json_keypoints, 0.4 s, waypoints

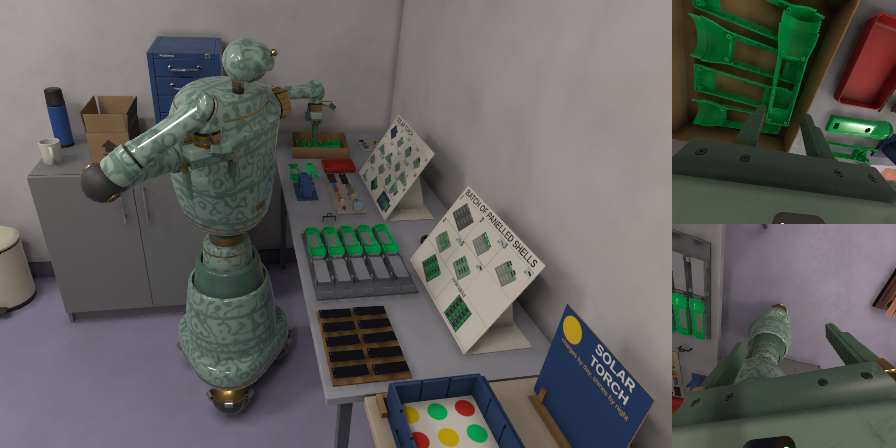R 237 -363 317, 1 1 -100, -43 -90 -1, 110. L 40 654 91, 6 -7 -100, 56 -82 10, 49. Base. Camera 965 -1279 895, -33 80 -51, 91 41 6
{"right": {"points": [235.6, -364.2, 436.9, 265.2, -304.7, 317.7, 209.3, -422.1, 316.2]}, "left": {"points": [31.8, 662.6, 210.8, 58.7, 625.5, 94.6, 20.3, 682.4, 88.0]}, "base": [0.0, 0.0, 0.000]}

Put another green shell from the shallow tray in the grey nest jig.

{"right": {"points": [235.7, -364.2, 437.0, 265.3, -304.8, 317.8, 209.5, -422.2, 316.2]}, "left": {"points": [48.7, 670.9, 172.6, 74.0, 636.1, 55.4, 35.0, 692.8, 50.5]}}
